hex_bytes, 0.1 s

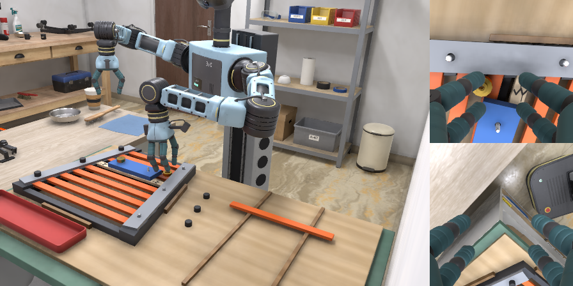R -391 389 1453, 0 100 0, 97 0 25, 60, tips 19 -38 131, 19 38 131, -19 37 131, -19 -38 131. L -128 498 1040, 13 99 -8, -27 -4 -96, 33, tips 18 25 131, 19 -24 131, -19 -25 131, -19 24 131. Base. Camera 587, 2 38 93, 100 -4 0

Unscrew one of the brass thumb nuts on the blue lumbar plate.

80080080080080080076E80080080080080080080080080080080080081C7C681C7F78468BCB47800800800800800800800800800800800800800800800
